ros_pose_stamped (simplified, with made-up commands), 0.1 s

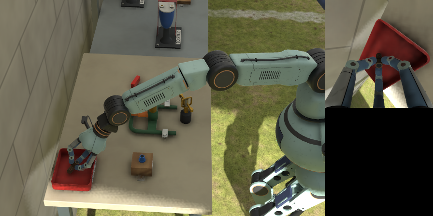R 752 350 901, 53 24 -81, -82 -7 -56, 15, tips 0 -15 146, 13 8 147, -14 8 147. Base. Camera 310 1494 2265, 10 -73 -68, -99 -15 1
pose: {position: {x: 0.7524, y: 0.3499, z: 0.9011}, orientation: {x: -0.719, y: 0.623, z: -0.129, w: 0.281}}
gripper: {position: 0.0146}
thumb: {thumb_x: 0.0000, thumb_y: -0.0147, thumb_z: 0.1465}
index: {index_x: 0.0128, index_y: 0.0077, index_z: 0.1472}
middle: {middle_x: -0.0141, middle_y: 0.0081, middle_z: 0.1472}
base: {forward: 0.0000, left: 0.0000, turn_left: 0.000}

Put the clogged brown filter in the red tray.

gripper: {position: 0.0268}
thumb: {thumb_x: 0.0000, thumb_y: -0.0227, thumb_z: 0.1455}
index: {index_x: 0.0198, index_y: 0.0117, index_z: 0.1462}
middle: {middle_x: -0.0201, middle_y: 0.0111, middle_z: 0.1462}
base: {forward: -0.0002, left: -0.0001, turn_left: 0.000}
